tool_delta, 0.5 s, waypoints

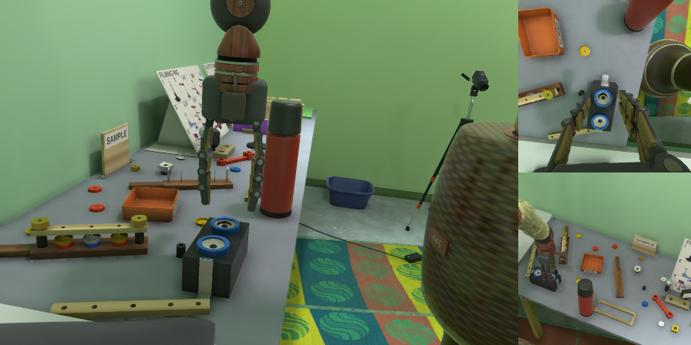R -28 235 585, 0 100 0, 100 0 1, 60. Camera 350, 3 32 95, 100 -8 0

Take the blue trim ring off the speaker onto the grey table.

R495497536501500500500
